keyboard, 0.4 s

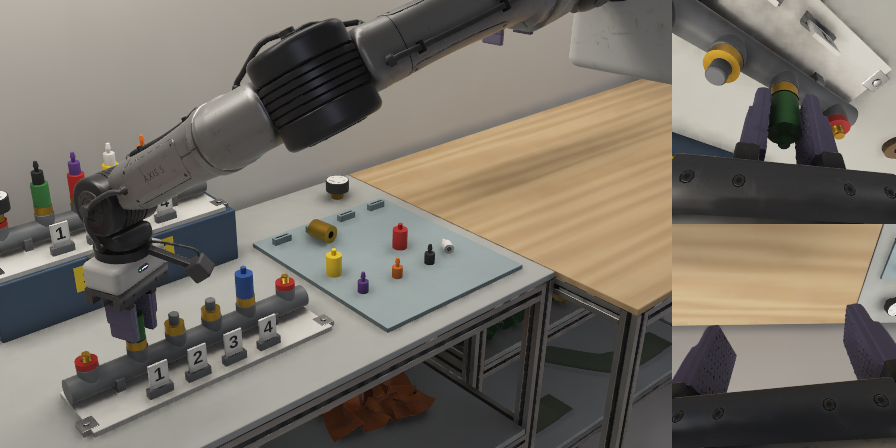R 309 371 1535, 0 100 0, -66 0 -75, 94. L -260 583 906, 0 100 0, -44 0 -90, 24. Base. Camera 1428, 0 44 90, 100 1 0

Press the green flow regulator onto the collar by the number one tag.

L> d6 f14 w1 l1 x24
